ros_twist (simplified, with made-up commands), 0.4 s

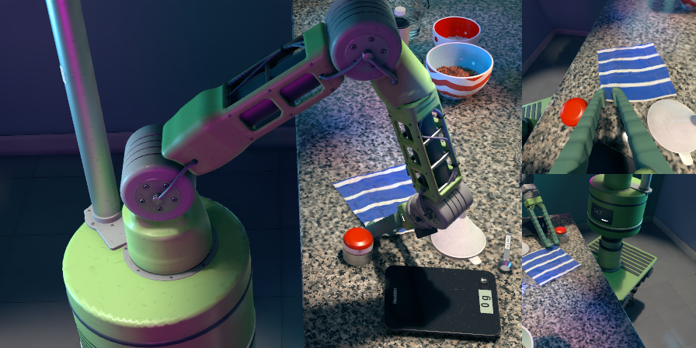R 537 -47 937, 12 63 -77, 98 -19 0, 15. Camera -361 -1069 2232, 39 66 -64, 84 -54 -4

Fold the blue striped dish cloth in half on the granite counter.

twist: {linear: {x: -0.001, y: 0.001, z: 0.000}, angular: {x: 0.00, y: -0.02, z: 0.00}}
gripper: {position: 0.004}
